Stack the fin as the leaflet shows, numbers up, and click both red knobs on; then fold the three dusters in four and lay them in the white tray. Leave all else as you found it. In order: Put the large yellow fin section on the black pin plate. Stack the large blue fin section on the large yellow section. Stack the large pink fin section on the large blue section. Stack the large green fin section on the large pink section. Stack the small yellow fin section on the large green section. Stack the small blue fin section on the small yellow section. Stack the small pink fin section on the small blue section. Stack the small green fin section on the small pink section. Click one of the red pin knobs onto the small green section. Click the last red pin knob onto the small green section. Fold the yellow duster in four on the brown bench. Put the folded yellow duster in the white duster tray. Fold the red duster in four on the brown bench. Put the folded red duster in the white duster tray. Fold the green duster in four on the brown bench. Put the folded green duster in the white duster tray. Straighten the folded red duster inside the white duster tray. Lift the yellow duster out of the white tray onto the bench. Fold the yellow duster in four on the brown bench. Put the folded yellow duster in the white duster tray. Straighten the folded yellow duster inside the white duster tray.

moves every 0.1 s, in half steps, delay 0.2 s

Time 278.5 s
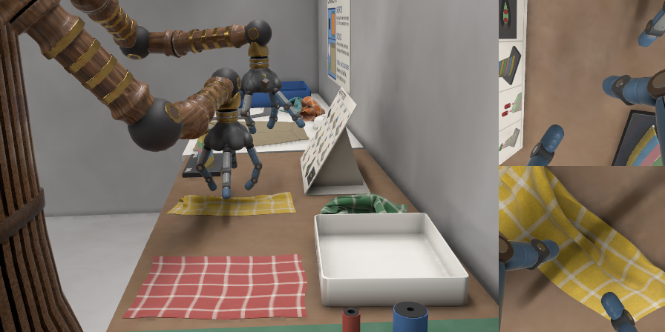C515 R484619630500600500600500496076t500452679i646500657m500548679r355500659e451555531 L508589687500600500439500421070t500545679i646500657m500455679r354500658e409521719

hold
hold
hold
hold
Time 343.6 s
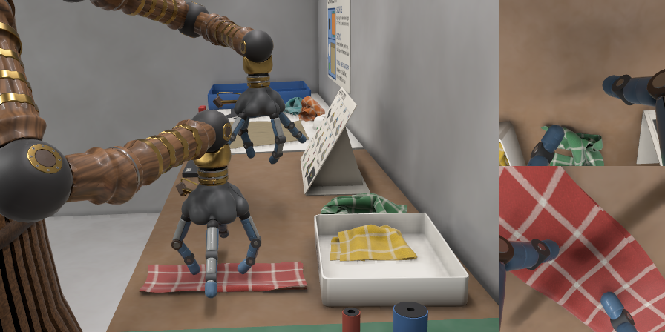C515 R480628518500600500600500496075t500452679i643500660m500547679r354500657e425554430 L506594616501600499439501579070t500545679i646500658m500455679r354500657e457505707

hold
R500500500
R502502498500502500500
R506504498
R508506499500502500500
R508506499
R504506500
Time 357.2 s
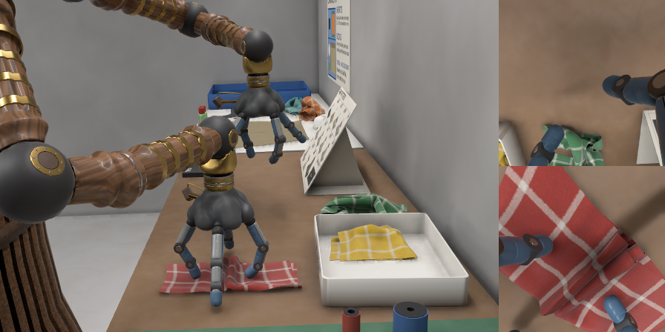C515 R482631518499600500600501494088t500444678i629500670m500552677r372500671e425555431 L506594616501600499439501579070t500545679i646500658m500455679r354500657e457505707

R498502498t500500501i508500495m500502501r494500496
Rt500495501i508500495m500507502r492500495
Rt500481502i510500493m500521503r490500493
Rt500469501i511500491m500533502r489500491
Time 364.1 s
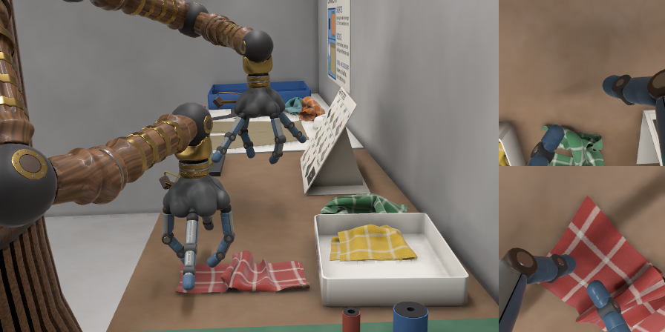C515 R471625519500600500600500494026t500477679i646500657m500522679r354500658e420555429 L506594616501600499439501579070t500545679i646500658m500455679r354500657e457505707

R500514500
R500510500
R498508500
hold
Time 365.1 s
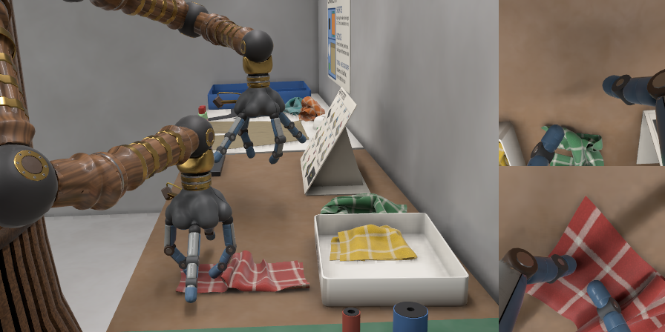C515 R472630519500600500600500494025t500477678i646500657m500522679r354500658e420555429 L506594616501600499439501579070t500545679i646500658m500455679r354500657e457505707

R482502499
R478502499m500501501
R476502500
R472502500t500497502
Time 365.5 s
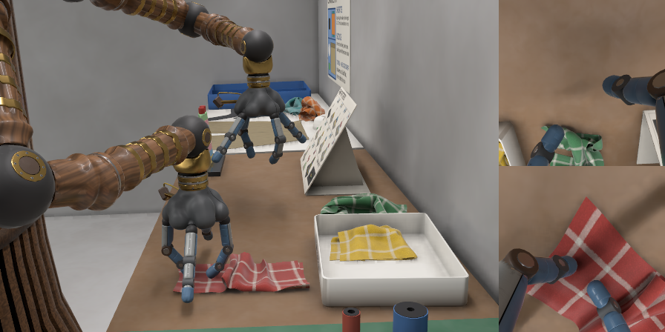C515 R470630520500600500600500494024t500479678i646500657m500522679r354500658e419555428 L506594616501600499439501579070t500545679i646500658m500455679r354500657e457505707

R470502500t500497502
R470504500
R470504502t500496502
R470504502
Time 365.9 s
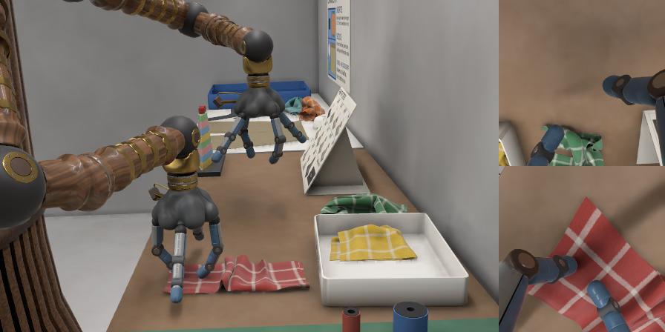C515 R464630520500600500600500494025t500479679i646500657m500523679r354500658e416555427 L506594616501600499439501579070t500545679i646500658m500455679r354500657e457505707

R468504500
R468504500t500495502
R470504500
R470504500m500500499
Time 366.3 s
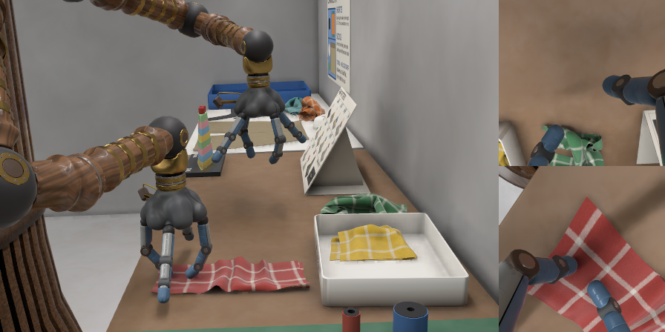C515 R458630520500600500600500494025t500479679i646500657m500523679r354500658e414554426 L506594616501600499439501579070t500545679i646500658m500455679r354500657e457505707

R470504502t500495502
R472504500
R474504500
R476502500t500494502
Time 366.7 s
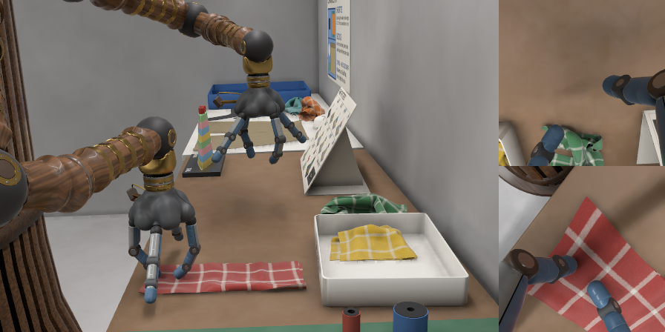C515 R452630520500600500600500494025t500478679i646500657m500523678r354500658e412554425 L506594616501600499439501579070t500545679i646500658m500455679r354500657e457505707

R480502499
R484504499t500494502m500500501
R488504499
Rt500501500i499500501m500498499
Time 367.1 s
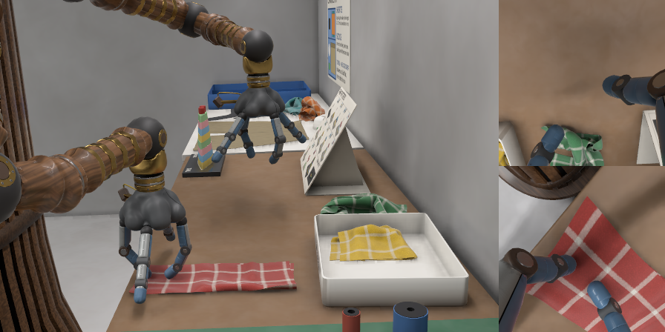C515 R448630520500600500600500494026t500477679i646500657m500523678r354500658e410554424 L506594616501600499439501579070t500545679i646500658m500455679r354500657e457505707

Rt500505498i494500506m500493496r503500503
Rt500506498i493500506r508500507
Rt500503499i492500506r509500508
Rt500495502i504500496m500505503r497500497
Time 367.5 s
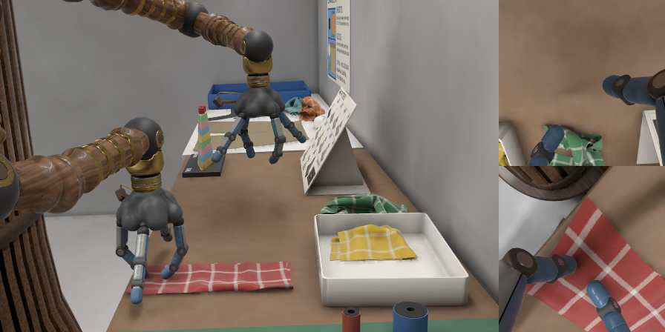C515 R447630521500600500600500494022t500479678i645500658m500521677r355500658e410554423 L506594616501600499439501579070t500545679i646500658m500455679r354500657e457505707

Rt500493503r495500495
R498498500t500492503m500506503r493500494
R498496500t500493503
R498492500t500494503m500503501
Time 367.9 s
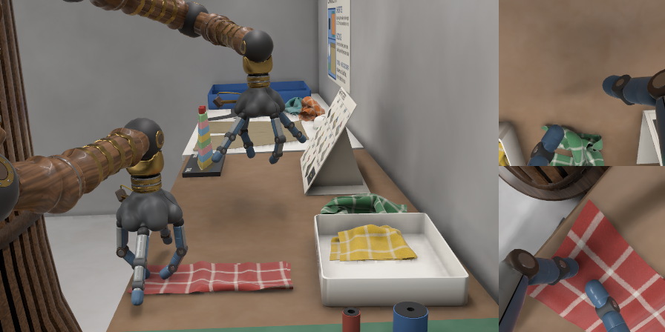C515 R447630520500600500600500494020t500480677i643500660m500520677r358500661e410554423 L506594616501600499439501579070t500545679i646500658m500455679r354500657e457505707

R498486498500498498500
R502482498500496498500t500495500m500506500
R512484499t500494499m500509500
R522488497
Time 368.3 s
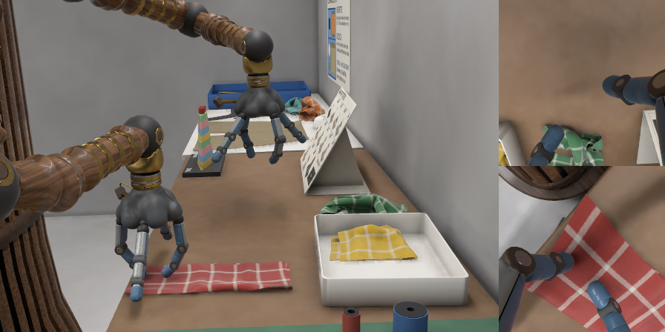C515 R447629520500600500600500494031t500473680i646500657m500523679r354500658e410553423 L506594616501600499439501579070t500545679i646500658m500455679r354500657e457505707

R530494498t500498499
R538496499
R540498497
R540498495
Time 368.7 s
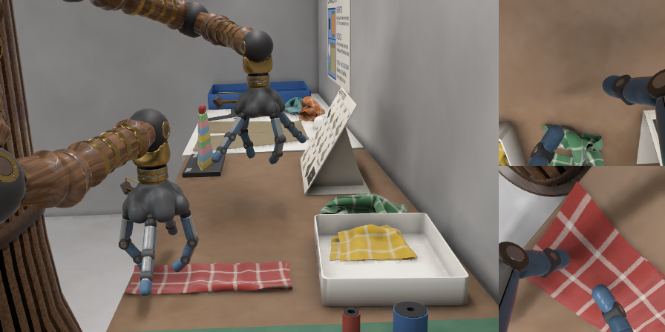C515 R452626520500600500600500495044t500467679i646500657m500531679r354500658e412553424 L506594616501600499439501579070t500545679i646500658m500455679r354500657e457505707

R540496497
R540498497
R540498497
R538500497
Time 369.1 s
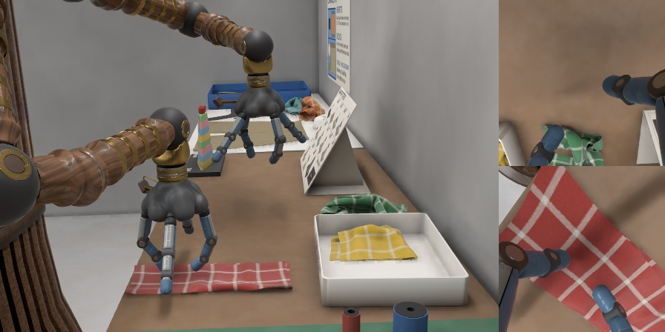C515 R461626519500600500600500495045t500468679i646500657m500532679r354500658e416553425 L506594616501600499439501579070t500545679i646500658m500455679r354500657e457505707

R538504499
R536506498
R530508498
R520512499
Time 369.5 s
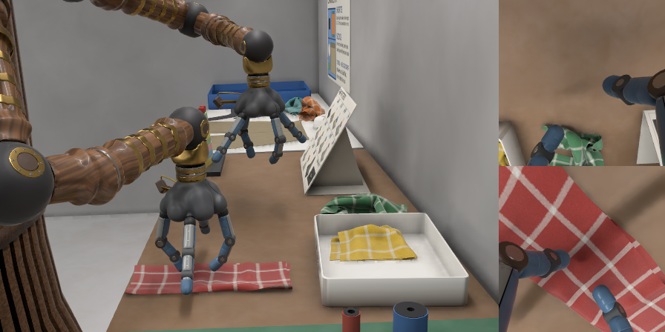C515 R471626519500600500600500496045t500468679i646500657m500532679r354500658e420554428 L506594616501600500439501579070t500545679i646500658m500455679r354500657e457505707

R510516499
R502516498
R498512498
R498506500
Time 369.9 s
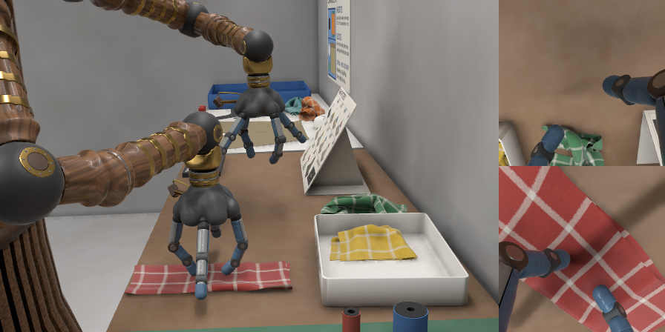C515 R476629519500600500600500495045t500468679i646500657m500532679r354500658e422554429 L506594616501600499439501579070t500545679i646500658m500455679r354500657e457505707

hold
R498504498
hold
Rt500499501
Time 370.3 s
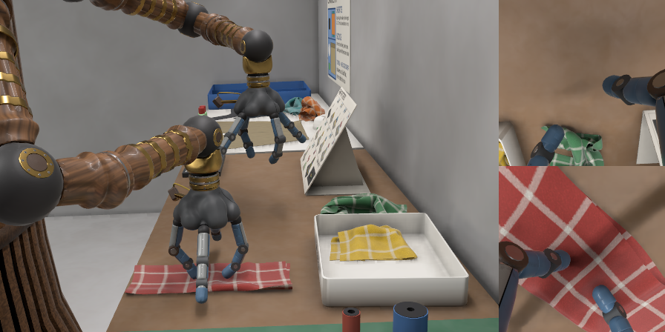C515 R476630519500600500600500495044t500468678i646500657m500532678r354500658e422555429 L506594616501600499439501579070t500545679i646500658m500455679r354500657e457505707

hold
Rm500500501
hold
Rt500498501
Rm500501501
hold
Rt500504500m500496500
Rt500505500m500495500
Rm500495500
Rt500504500m500495500
Rt500504500m500495500
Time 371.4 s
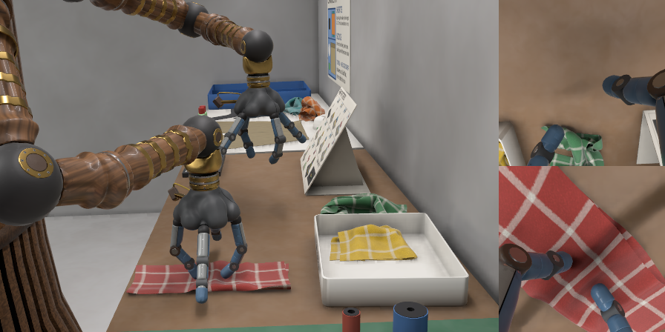C515 R476630519500600500600500495036t500472678i646500657m500528679r354500658e422555429 L506594616501600499439501579070t500545679i646500658m500455679r354500657e457505707

Rt500504500m500495500
Rt500504500m500496500
Rt500503501m500496501
Rt500503501m500496501
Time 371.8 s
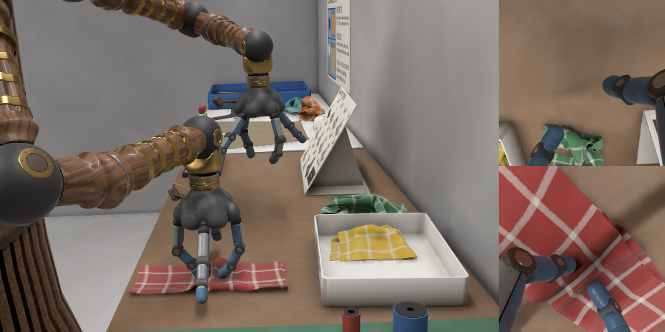C515 R476630519501600500600499495025t500477678i646500657m500522678r354500658e422555429 L506594616501600499439501579070t500545679i646500658m500455679r354500657e457505707

Rt500504500m500496500
Rt500504500m500495500
Rt500504500m500495500
Rt500504501
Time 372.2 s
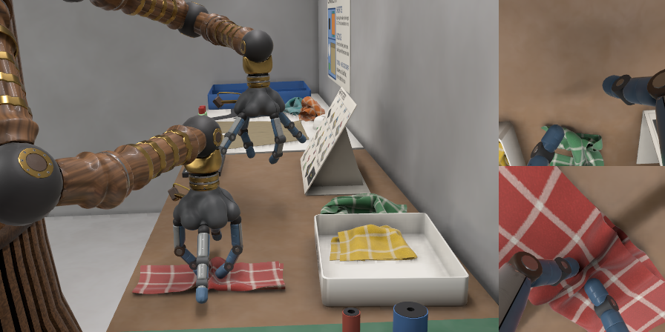C515 R476630519501600500600499495015t500483678i646500657m500518679r354500658e422554429 L506594616501600499439501579070t500545679i646500658m500455679r354500657e457505707

Rt500504500m500495500
Rt500505500m500495500
Rt500499500m500495500
Rt500499500m500495500
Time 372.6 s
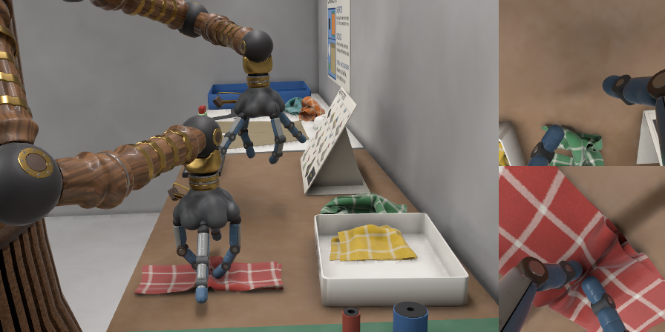C515 R476630519501600500600499495006t500487679i646500657m500513679r354500658e422554429 L506594616501600499439501579070t500545679i646500658m500455679r354500657e457505707

Rm500494501
Rt500504498i500500501m500496497
Rt500515493i496500504m500483488r503500502
Rt500524486i493500506m500472477r507500506
